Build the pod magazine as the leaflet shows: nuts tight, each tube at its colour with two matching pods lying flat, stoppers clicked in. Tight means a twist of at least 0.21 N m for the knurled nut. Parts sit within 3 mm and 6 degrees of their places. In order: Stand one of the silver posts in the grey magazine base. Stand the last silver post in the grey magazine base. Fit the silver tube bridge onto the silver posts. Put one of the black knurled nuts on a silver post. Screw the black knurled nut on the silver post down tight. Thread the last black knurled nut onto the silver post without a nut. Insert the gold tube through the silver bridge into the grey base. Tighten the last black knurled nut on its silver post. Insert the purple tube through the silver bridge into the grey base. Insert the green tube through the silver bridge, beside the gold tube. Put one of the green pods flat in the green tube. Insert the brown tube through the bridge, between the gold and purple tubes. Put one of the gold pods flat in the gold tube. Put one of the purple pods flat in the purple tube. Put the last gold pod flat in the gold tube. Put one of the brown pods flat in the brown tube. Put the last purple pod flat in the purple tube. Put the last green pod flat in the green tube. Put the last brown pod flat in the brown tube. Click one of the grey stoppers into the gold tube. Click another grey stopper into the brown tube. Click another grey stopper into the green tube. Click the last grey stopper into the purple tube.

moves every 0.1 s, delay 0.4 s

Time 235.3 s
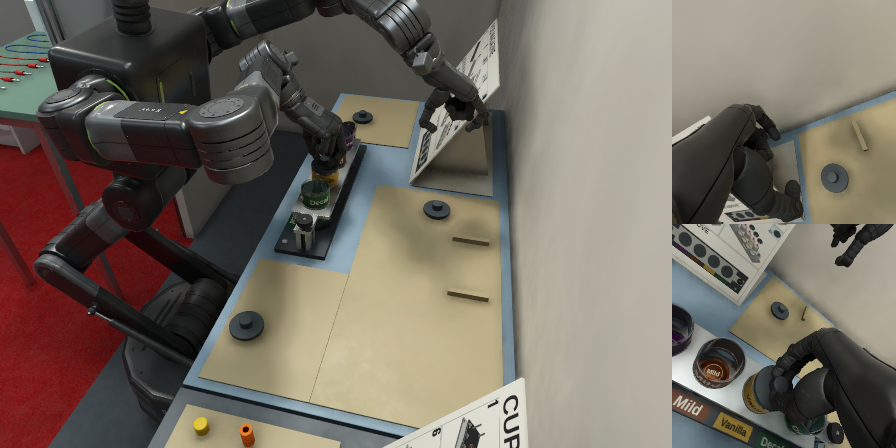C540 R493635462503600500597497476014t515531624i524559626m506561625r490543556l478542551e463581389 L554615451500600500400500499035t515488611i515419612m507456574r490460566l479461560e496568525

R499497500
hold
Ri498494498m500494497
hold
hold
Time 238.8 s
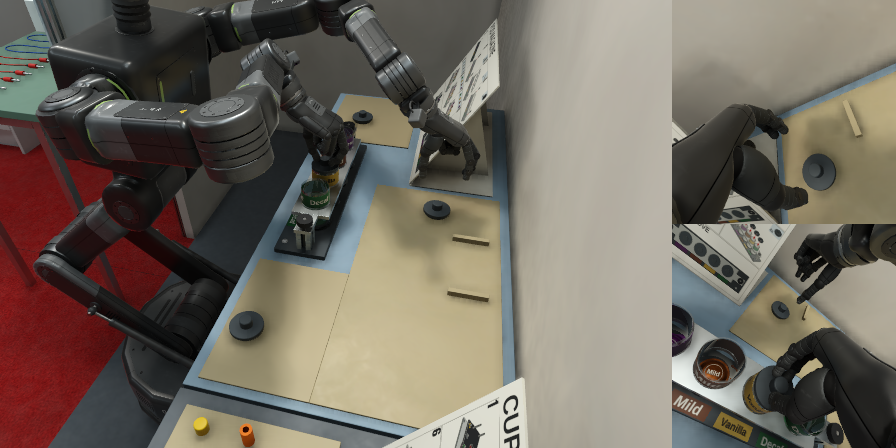C540 R493635462501600500597499476018t515529624i524561626m506562625r490543556l478542551e463581389 L554642452500600500400500498071t515494625i523408626m506407625r490460566l479461560e500580525

R496481491t500501500r500499504l501499503 Lt500498500i500505500m500505500
R493466481500499500500m500501500r500501504 L499499500t500497500i500506500m500503500
R487471467500497500500r500500502l500500502 Lt501496499m500503499
R482488455500496500500r500500502 Lt501485497i500508499m500508498r500499498l500499498
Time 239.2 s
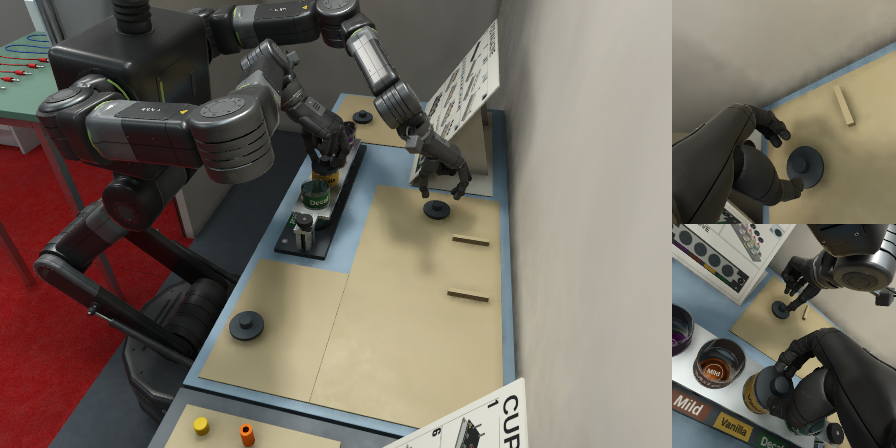C540 R493635462501600500597499476032t515522624i524569626m506569625r490542558l478541553e463581389 L554651452500600500400500498045t515482625i523420626m506423625r490460566l479461560e501585525

R480505449500495500500 Lt500499500i500502500m500501500r500499500l501500500
R480511447500495500500r500499501l500500502 Lm500498501
R480515448500496501500r500499501 Lm500496501r500500501l500500501
R480515449500496501500
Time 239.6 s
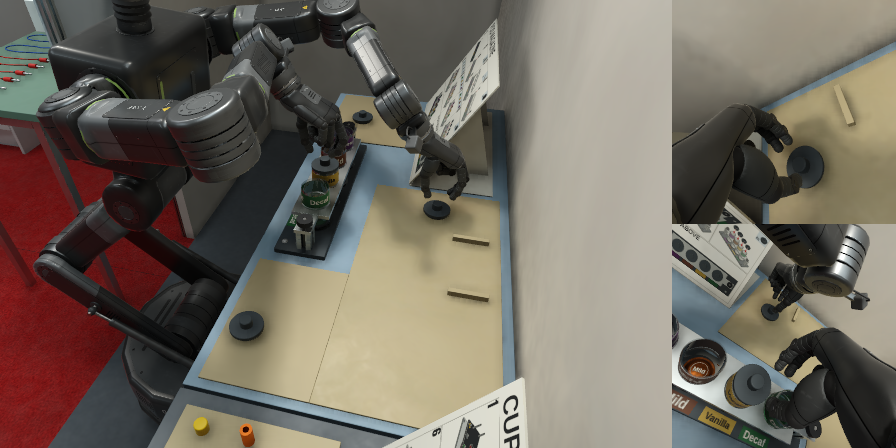C540 R491626455501600500597499477033t515523624i524570626m506570625r490542563l479540556e458576381 L554651452500600500400500498034t515477625i523428626m506429625r490460566l479461560e501585524

R481515449500496501500r500500501l501500501
R481515450499495500500r500500501
R483514455499496500500
R485512460500497500500
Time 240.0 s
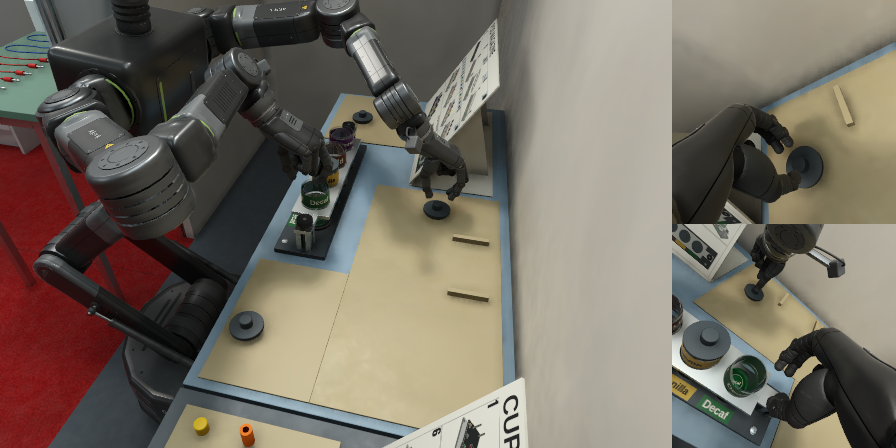C540 R483629434501600500599499484032t515523624i524570626m506571625r490541565l478539559e439583361 L554651452500600500400500498030t515475625i523430626m506430625r490459566l479461560e501585524

R486510464500497500500
R487509467500497500500
R487509467500497500500
R487510466500497500500
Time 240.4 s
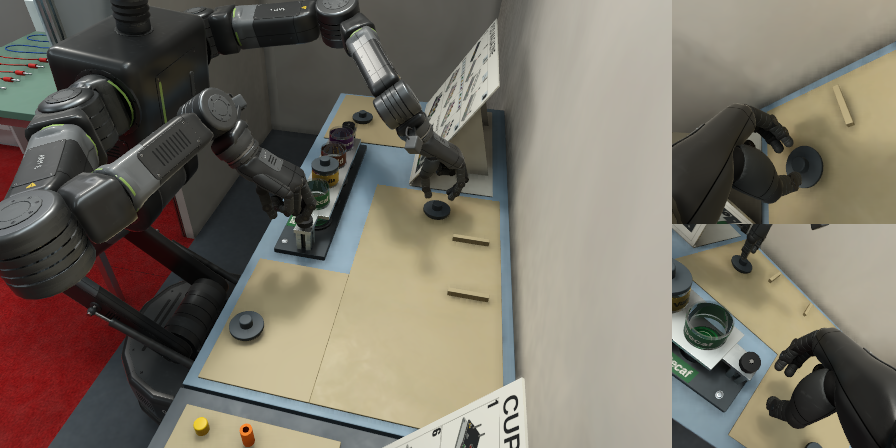C540 R475636414501600500599499490032t515523624i524570626m506571625r490540566l479539560e411591347 L554651452500600500400500498031t515476625i523430626m506430625r490459566l478461560e501585524

R487510466500497500500
R487510467500497500500
R487510468499498500500
R487512468499498500500
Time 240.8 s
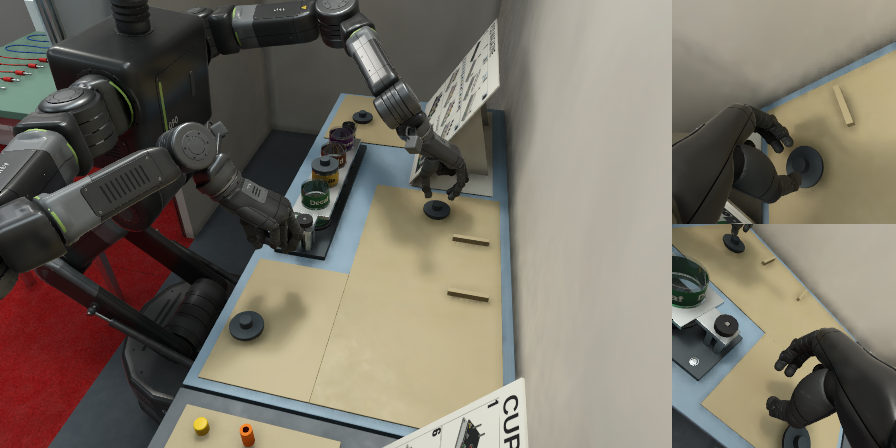C540 R470640399501600501600499494032t515523624i524570626m506571625r490540566l479539560e389595345 L554651452500600500400500498031t515476625i523430626m506430625r490459566l478461560e501585525

R488515469500497500500e470503508
R489517472e476504508
R493510483500499500500
R497503494
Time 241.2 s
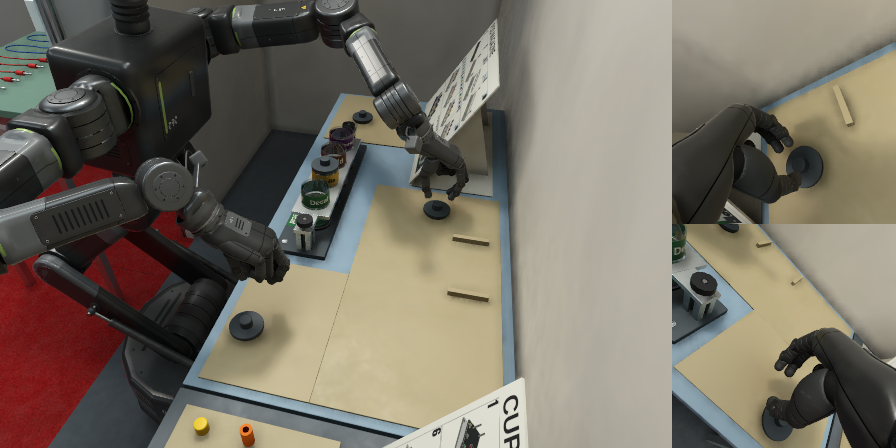C540 R465645385500600500600500498032t515523624i524570626m506571625r490540566l479539560e371596347 L554651452500600500400500498031t515476625i523430626m506430625r490459566l478461560e501585525

hold
hold
hold
hold
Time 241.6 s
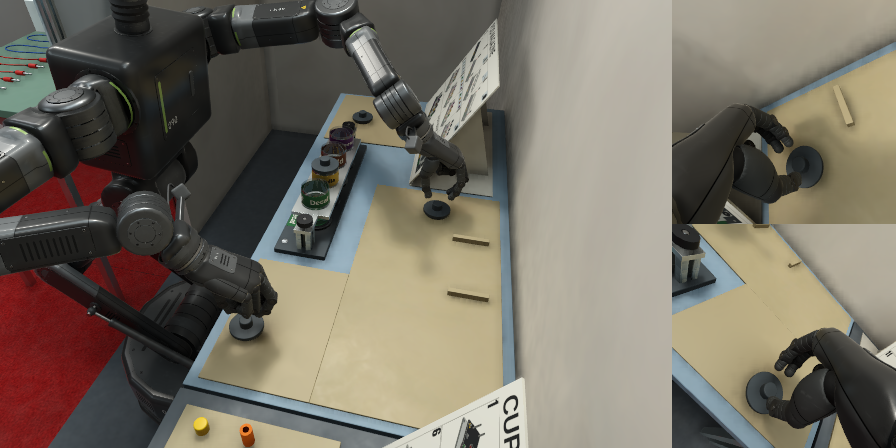C540 R461651374500600500600500501032t515523624i524570626m506571625r490540566l479539560e362597350 L554651452500600500400500498031t515476625i523430626m506430625r490459566l478461560e501585524

hold
R500498503
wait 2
R499499501
hold
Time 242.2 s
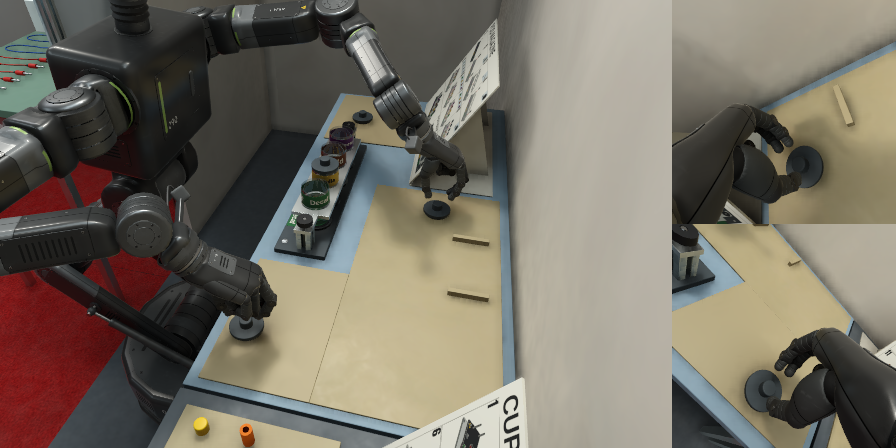C540 R461651374500600500600500501032t515523624i524570626m506571625r490540566l479539560e362597350 L554651452500600500400500498031t515476625i523430626m506430625r490459566l478461560e501585524

hold
R499508501 L499508501
R498516501 L499516501
R499517501500499500500 L499518501
R499511501 L500511501499500500500
R499504501
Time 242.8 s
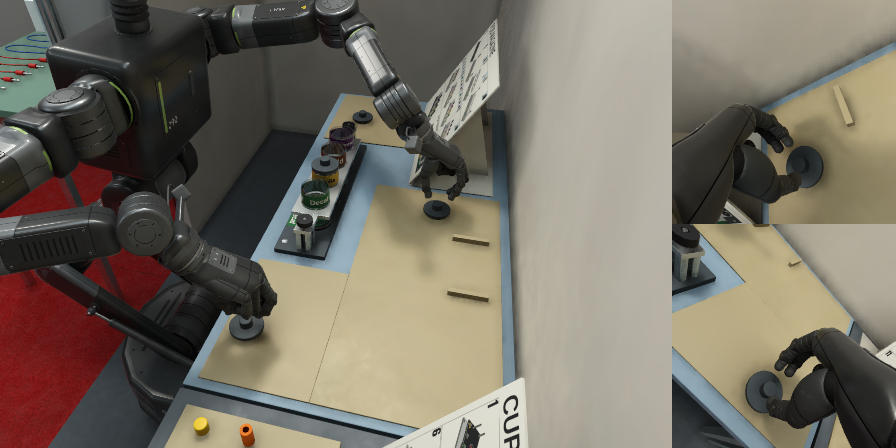C540 R461651374500600500600500501032t515523624i524570626m506571625r490540566l479539560e362597350 L554651452500600500400500498031t515476625i523430626m506430625r490459566l478461560e501585524

hold
R499499501 L499498501
hold
hold
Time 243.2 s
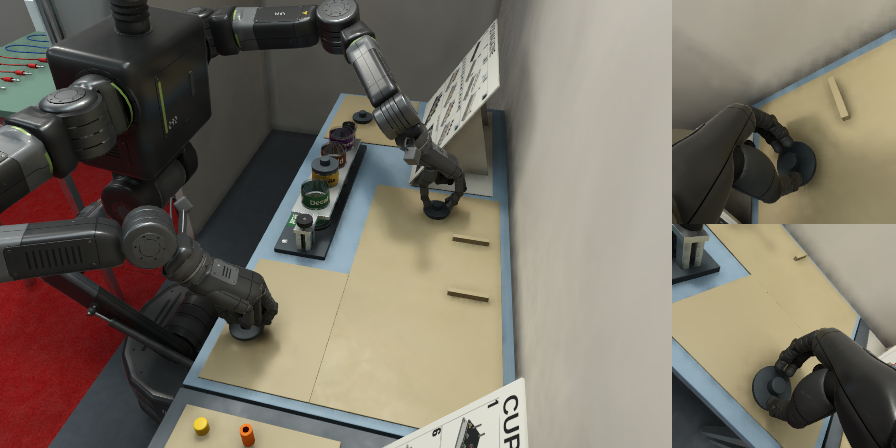C540 R461657374500600500600500502032t515523624i524570626m506571625r490540566l479539560e363597350 L554657452500600500400500499031t515476625i523430626m506430625r490459566l478461560e501588524

hold
Rt500503500i500496500m500498500 Lt500495500i500504500m500503500
Rt500505500i500494500m500495500 Lt500493500i500506500m500505500
Rt500505500i500494500 Lt500493500i500506500m500505500
Rt500504500i500493500m500495500 Lt500494500i500506500m500505500
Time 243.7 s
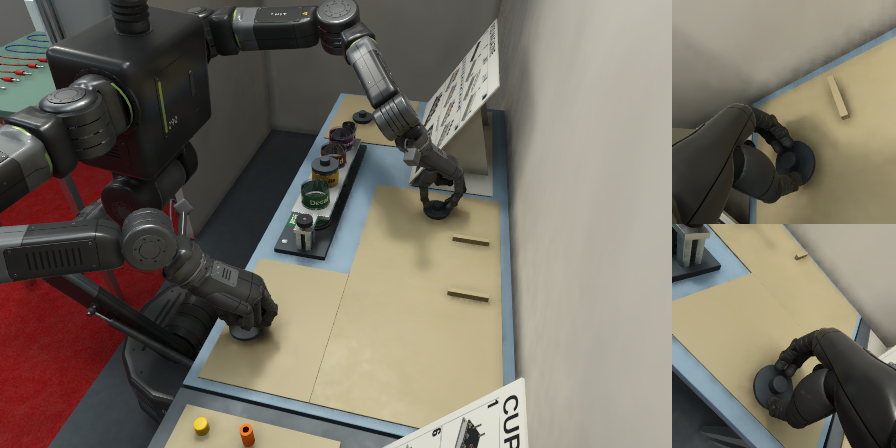C540 R461658374500600500600500502032t515523624i524570626m506571625r490540566l479539560e362597350 L554658452500600500400500499031t515476625i523430626m506430625r490459566l478461560e501589524

Rt500504500i500494500m500495500 Lt500495500i500506500m500505500
Rt500504500i500493499m500495500 Lt500499500i500506500m500505500
Rt500504500i500493499m500495500 Li500501499m500505500
Rt500499500i500499499m500495500 Lt501493498i499504498m500501499
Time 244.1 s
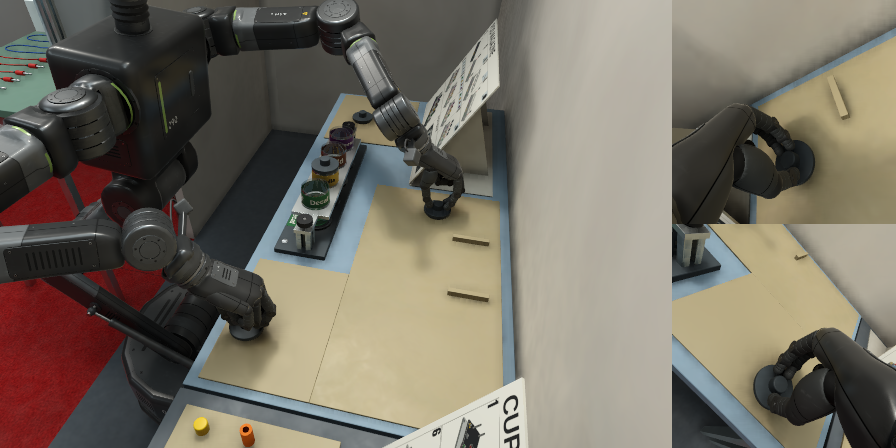C540 R461658374500600500600500502023t515528624i524564626m506566625r490540566l479539560e362597350 L554658452500600500400500499019t515470625i524436626m506435625r490459566l478461560e501589524

Rt500502500i499498500m500499500 Lt501487496i499504498m500501498r500500498l501500498
R499498501t501508498i499497499m500499499r500500499l500500499 Li499505499r500500497
R499495501t501513496i499495498m500498498r500500497l500500497 L499495501t501490497m500503499l501500497
R500489501t501511497i499495498 L499488501r500500497
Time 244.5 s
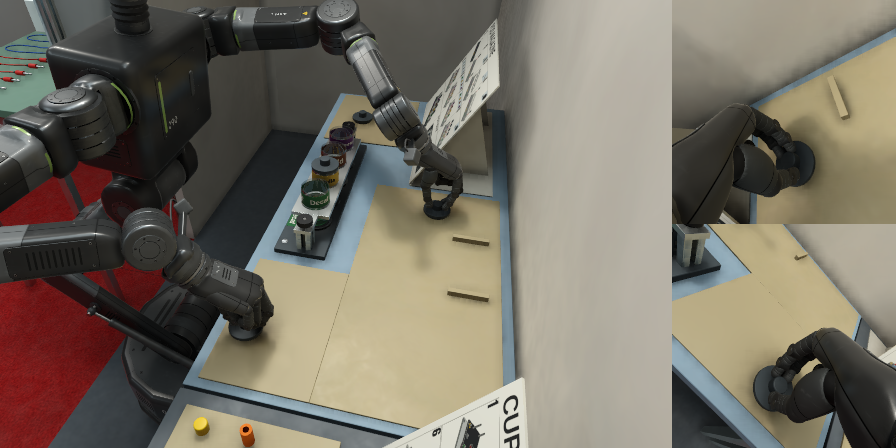C540 R461658374500600500600500502016t515529625i524559626m506561626r490540566l479539560e362597350 L554657452500600500400500499016t515470625i524439626m506439626r490459566l478461560e501589524

R500476501t501509498m500496498r500500497 L500475501i499507498m500505499r500500497l501500497
R499467502t501508498i499494498r500500497l501501498 L500467501e498481500
R499474502l501501498 L499474501r500500497l500500498
R499488501r500500497l501501498 Lt502491498l500500498
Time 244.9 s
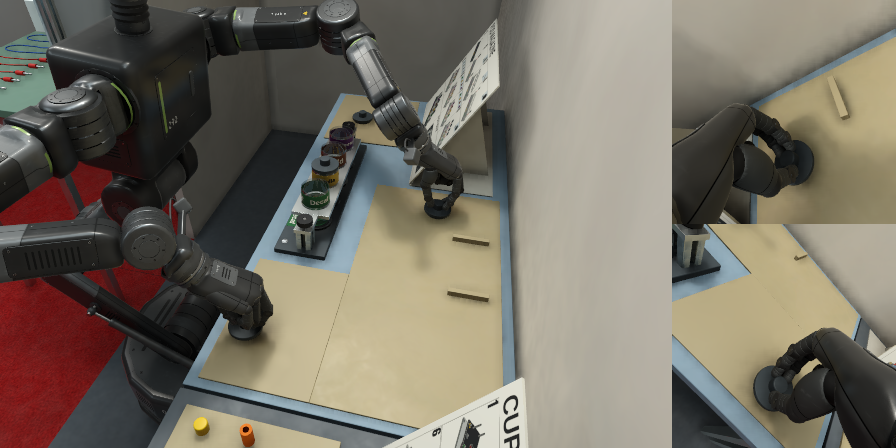C540 R461657374500600500600500502015t515531624i524559626m506561625r490540564l479539558e362597350 L554657452500600500400500499014t514467624i524438626m507437625r490460563l479461557e501588524

Rr500500497l500500498
Lm499504498r500499497l500499498
Rr500501497l500500498
hold
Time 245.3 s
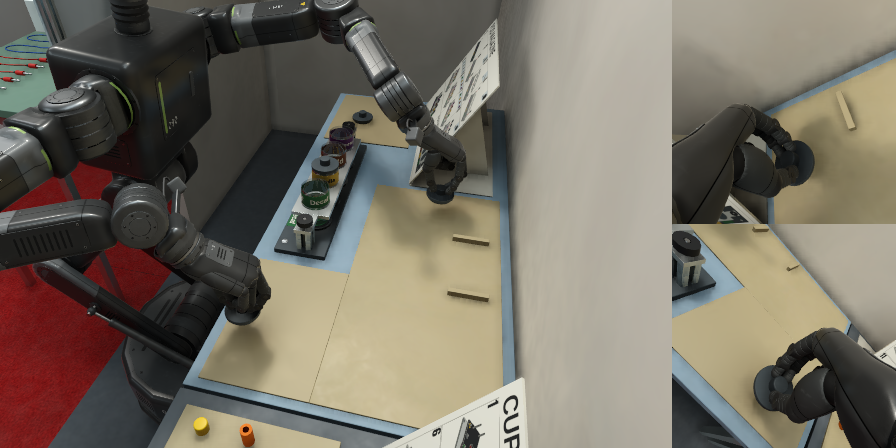C540 R460647374500600500600500502015t514530624i524559625m506561625r490540561l479540555e361597351 L553647452500600500400500499014t514468624i524439626m507438625r490460560l479461555e500583525

L499495501
Rt502509498r499501499l500501499 L497478502m500503499r499499499l500499499
L493459503
L484451505
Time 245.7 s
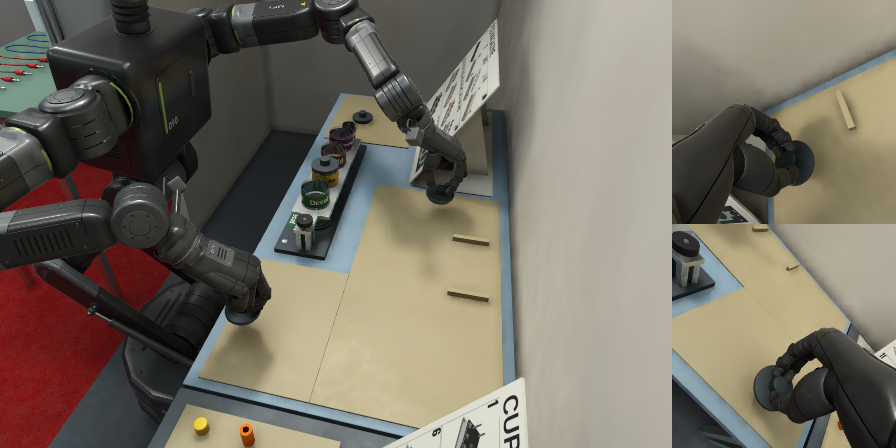C540 R461647374500600500600500502015t514530624i524559625m506561625r490541558l479540553e361597351 L554647452500600500400500499014t515468625i524439626m506438625r491459557l479460552e500583525

L473456508e494471514
L462469511e493473517
L454480514499500500500t501489497m500504498r500499500
L450490518499500500500t501488497i499507498
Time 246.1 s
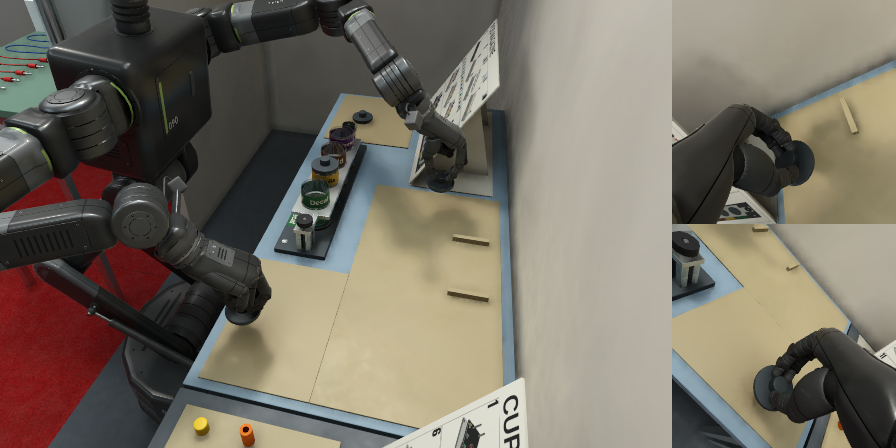C540 R461647374500600500600500502015t515530624i524559625m506561625r490542557l478541552e361597351 L552637452500600499400500499014t515468625i524439626m506438625r490458556l478459551e500579526

L451493521t501487496m500505498r500499499
L452496524500500500500e494489524
L452497527e493489523
L453499529499499500500i498508498e492489525
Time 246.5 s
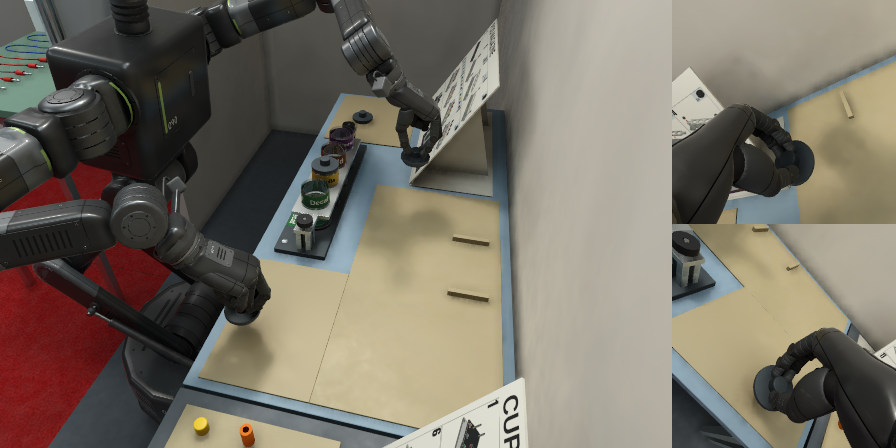C540 R460647374500600500600500502015t515530624i524559625m506561625r490542557l478541552e361597351 L536626457501600499400501499014t515468625i524439626m506438625r490458556l478459551e497569534

L455500530
L459503530500500500500
L462507527
L470516522
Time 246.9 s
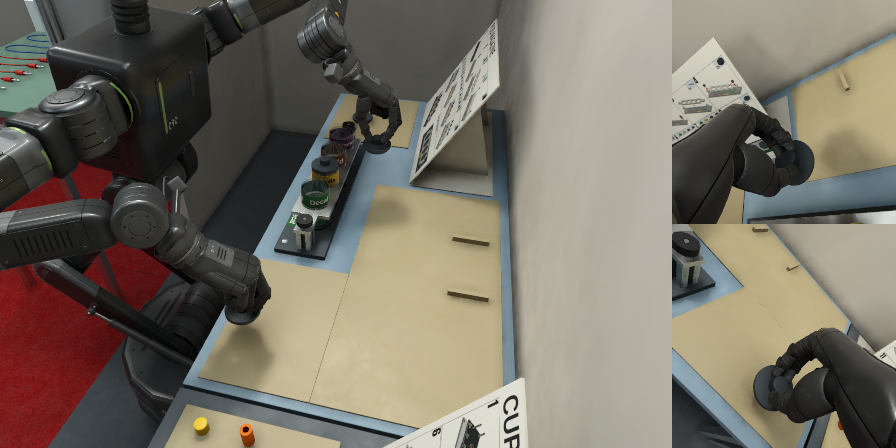C540 R461647374500600500600500502015t515530624i524559625m506561625r490542557l478541552e361597351 L517624466502600498400502499014t515467624i524439626m506438625r490457556l478459551e495564544

L478522515500500501500
L489517508
L496507503
hold
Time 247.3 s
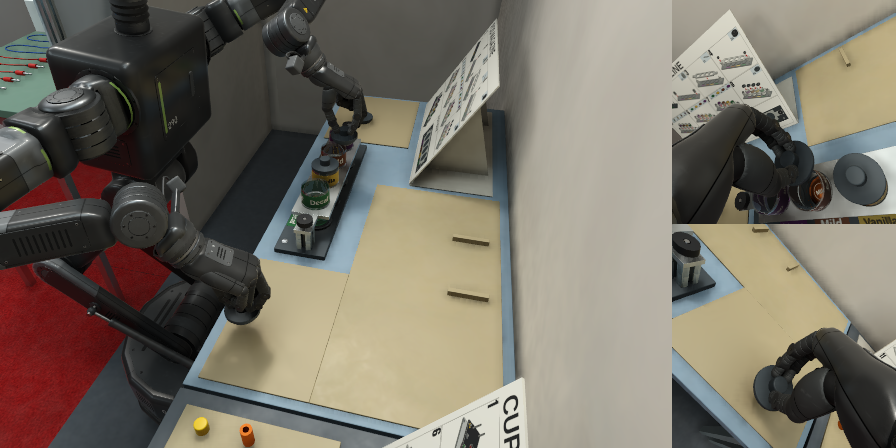C540 R460647374500600500600500502015t515530624i524559625m506561625r490542557l478541552e361597351 L501626477503600497400503499014t514467624i524439626m506438625r490457556l478459551e493562553

hold
hold
hold
hold
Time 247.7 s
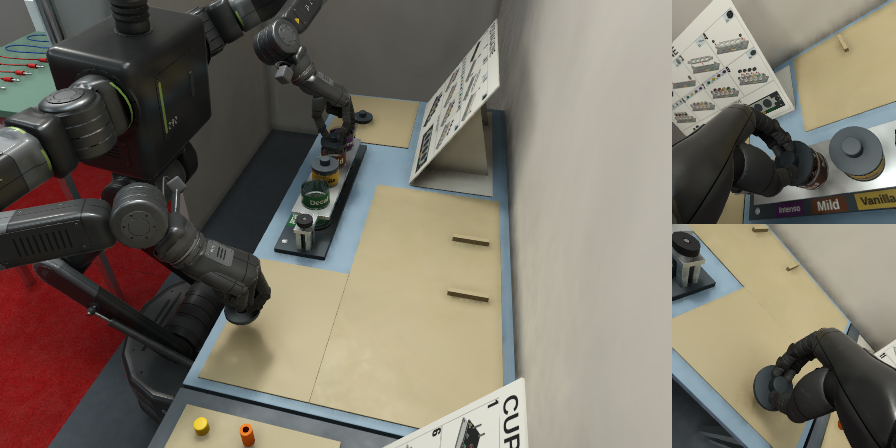C540 R460647374500600500600500502015t515530624i524559625m506561625r490542557l478541552e361597351 L497632480502600497400502498014t514467624i524439626m506438625r490457556l478459551e493565555

L500500501
Le499497499
L500500501t503488497i499508497
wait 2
L500501501498500499500
L500502501497500499500
L500504501
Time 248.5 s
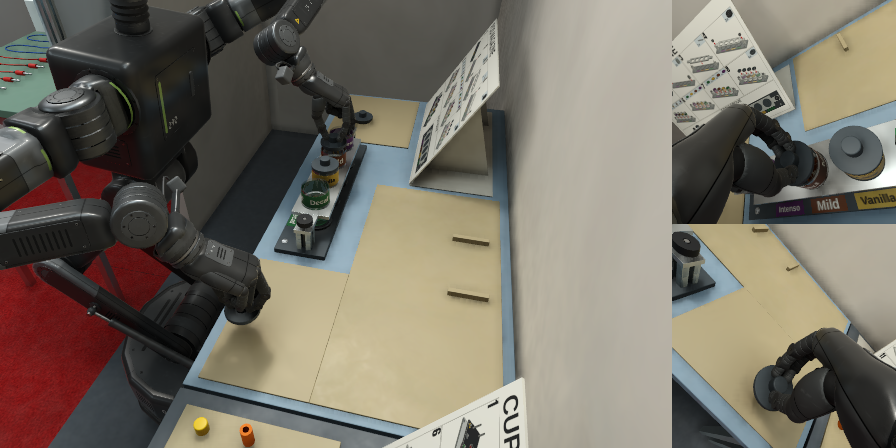C540 R460647374500600500600500502015t515530624i524559625m506561625r490542557l478541552e361597351 L497632480502600497400502498014t515467624i524439626m506438625r490457556l478459551e493564554

L500505501
L500506501
L500506501
L500506501
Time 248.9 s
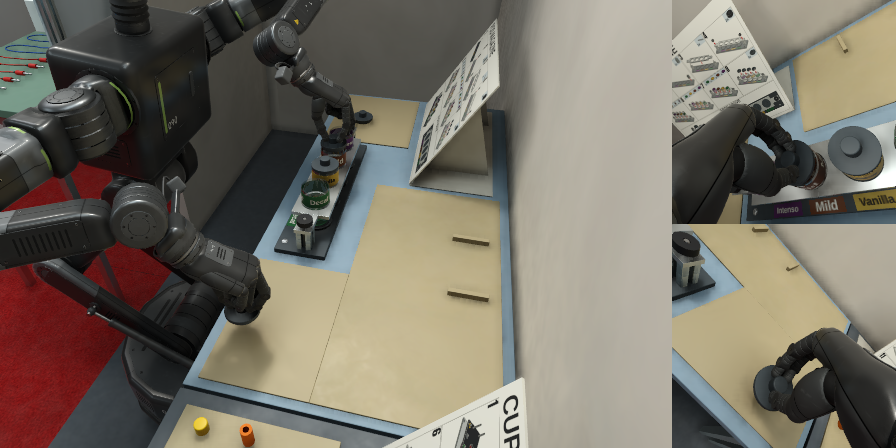C540 R460647374500600500600500502015t515530624i524559625m506561625r490542557l478541552e361597351 L497633480503600495400503499014t515468625i524439626m506439625r490457556l478459551e493565555

L500505501
hold
hold
L500501501
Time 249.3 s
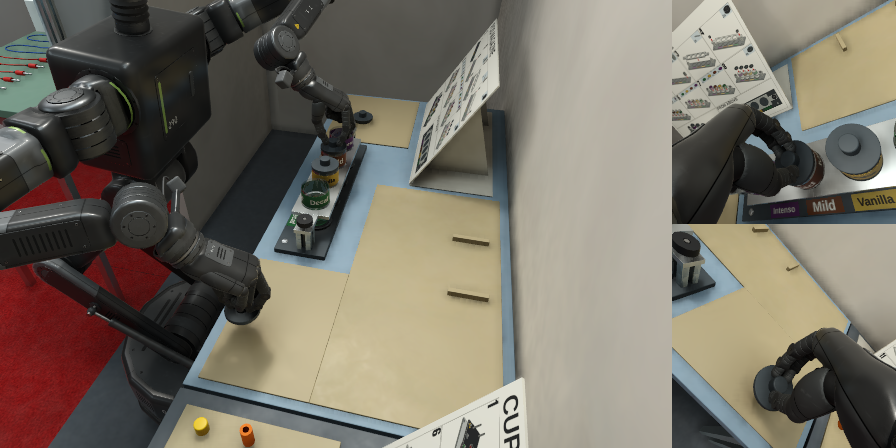C540 R460647374500600500600500502015t515530624i524559625m506561625r490542557l478541552e361597351 L497635480503600495400503498014t515468625i524439626m506439625r490457556l478459551e494567555

L500498501
hold
hold
hold
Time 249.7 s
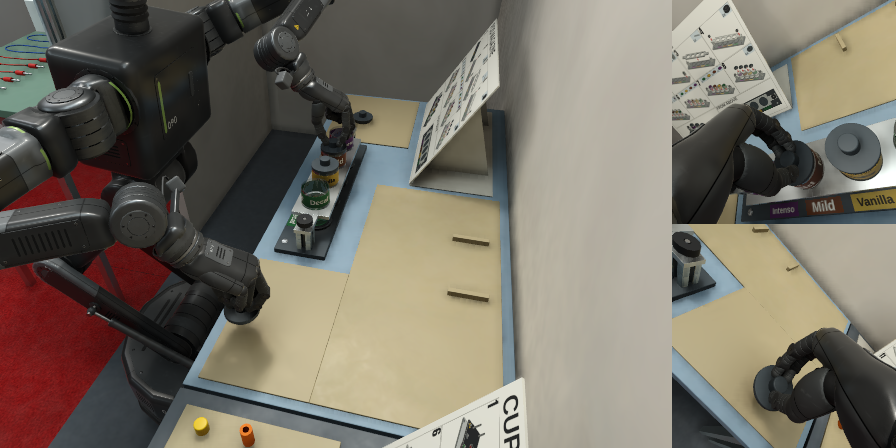C540 R460647374500600500600500502015t515530624i524559625m506561625r490542557l478541552e361597351 L497635480503600494400503498013t515468625i524439626m506439625r490457556l478459551e494567555

L501500501500500501500t501494498i499504499m500502499
Lt499500500i500501500m500501500
L501500501t500501500i500499500m500499500
R501498503500501500500 L500500502499500501500t500501500i500498500m500498500
R506494514500503500500 Lt500502500i500497500m500497500
